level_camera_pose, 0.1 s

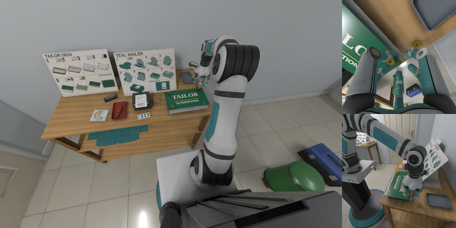R 216 572 681, 0 100 0, 99 0 10, 46, tips 0 -31 146, 30 -10 147, 19 25 147, -18 25 146, -29 -9 147. Base. Head -11 55. Camera 1468, 0 82 57, 100 0 0
R554643420500600500599500510046t500500500i500500500m500500500r500500500l500500500 B500500500 E500500

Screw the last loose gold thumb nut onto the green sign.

R554643423500600500585500552046i500499500m500501500l500500501
